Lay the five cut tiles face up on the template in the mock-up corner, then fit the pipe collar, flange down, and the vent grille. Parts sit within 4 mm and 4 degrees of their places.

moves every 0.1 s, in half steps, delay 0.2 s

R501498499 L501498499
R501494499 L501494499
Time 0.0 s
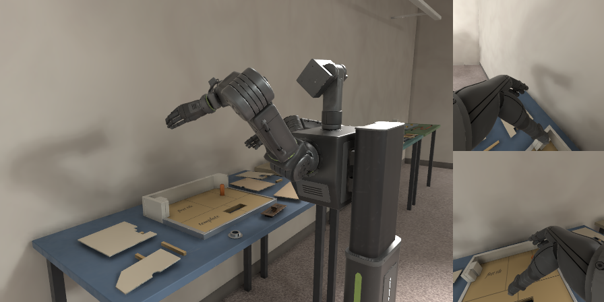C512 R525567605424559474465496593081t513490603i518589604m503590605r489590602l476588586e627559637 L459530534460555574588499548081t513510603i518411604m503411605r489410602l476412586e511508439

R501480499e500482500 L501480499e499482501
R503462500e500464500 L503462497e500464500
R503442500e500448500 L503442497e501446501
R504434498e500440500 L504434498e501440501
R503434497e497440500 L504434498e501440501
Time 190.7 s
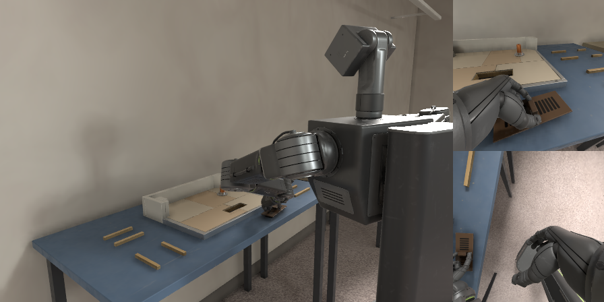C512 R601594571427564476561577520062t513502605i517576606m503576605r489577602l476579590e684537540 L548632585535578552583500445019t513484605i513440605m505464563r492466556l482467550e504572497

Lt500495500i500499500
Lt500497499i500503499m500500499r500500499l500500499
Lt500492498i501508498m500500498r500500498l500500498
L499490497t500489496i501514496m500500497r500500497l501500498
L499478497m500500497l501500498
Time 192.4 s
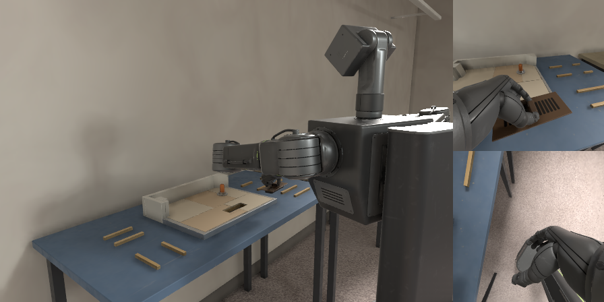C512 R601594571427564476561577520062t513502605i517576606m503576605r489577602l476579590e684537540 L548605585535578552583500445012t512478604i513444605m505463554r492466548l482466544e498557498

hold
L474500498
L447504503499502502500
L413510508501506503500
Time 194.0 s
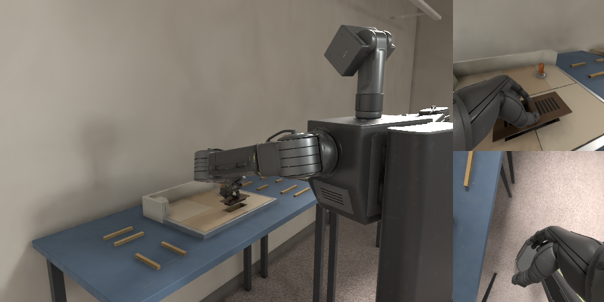C512 R601595571427564476561577520062t513502605i517576606m503576605r489577602l476579590e684537540 L506621591539579548577501436012t513478604i513444605m505463553r492465547l482465543e485561486

hold
hold
L499508497500500496500
L498516499500502491500
L498520499
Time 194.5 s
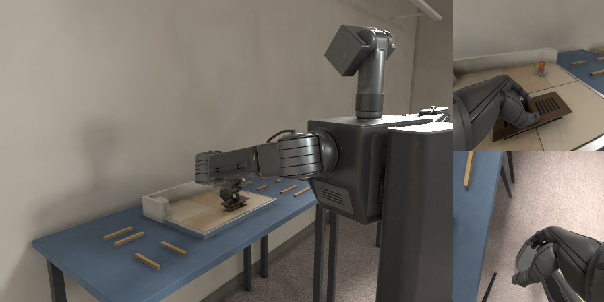C512 R601594571427564476561577520062t513502605i517576606m503576605r489577602l476579590e684537540 L505623591539579548577502436012t513478604i513444605m505463553r492465547l482465543e486563486

L498520499501502494500
L499518497502502496500
L500518496
L500518496
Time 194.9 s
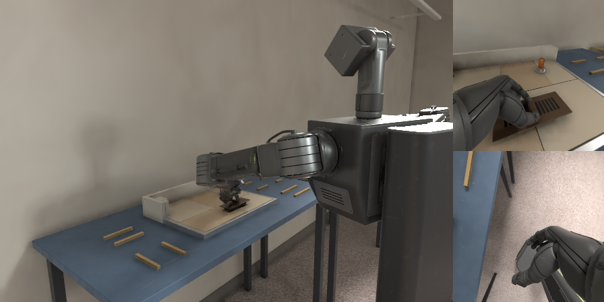C512 R601595571427564476561577520062t513502605i517576606m503576605r489577602l476579590e684537540 L506626591542577548576499435012t513478604i513444605m505463553r492465547l482465543e486565487

L500518496
hold
L499506497
hold
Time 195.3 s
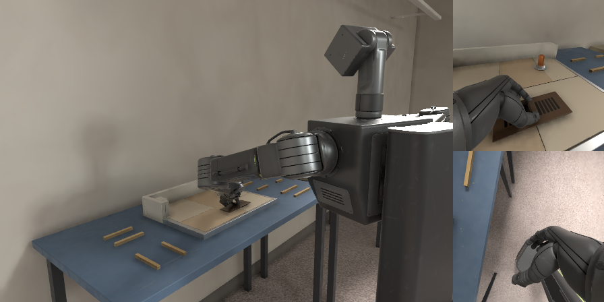C512 R601594571427564476561577520062t513502605i517576606m503576605r489577602l476579590e684537540 L506629591543576548576498435012t513478604i513444605m505463553r492465547l482465543e487567487

hold
hold
Lt501494499i501506499
L499500497497500501500t501500500i500501500
Lt500501500i500499500
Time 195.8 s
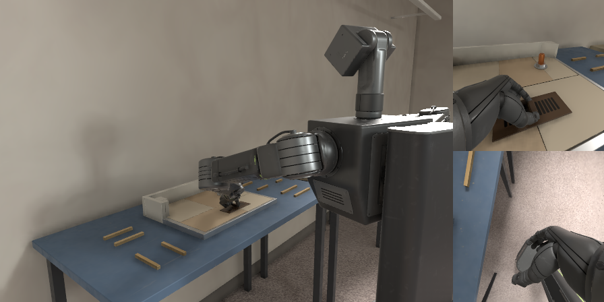C512 R601594571427564476561577520062t513502605i517576606m503576605r489577602l476579590e684537540 L505630591543576548576498435012t513478604i513444605m505463553r492465547l482465543e488568487

L500498496500500500500t500502500i500498500
L497494492t500502500i500498500
L493486487t500502500i500497500
L482472478t500508500i500492500m500501503r500500502l500500502
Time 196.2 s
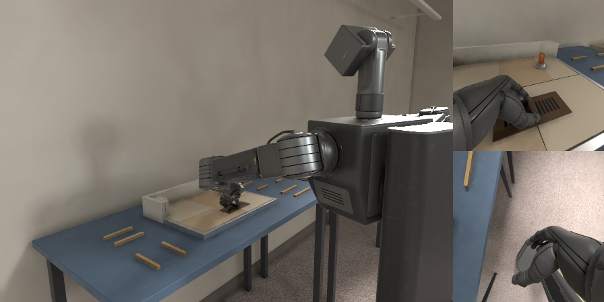C512 R601595571427564476561577520062t513502605i517576606m503576605r489577602l476579590e684537540 L505630591543577547576498435015t513480604i513442605m505463553r492465547l482465543e488567487

L473456469t500511500i500488500m500500505r500501503l500501503e463464475
L468440462m500500505r500501506l501502505
L463428457m500500505l500501503
L461412454m500500504l500500503
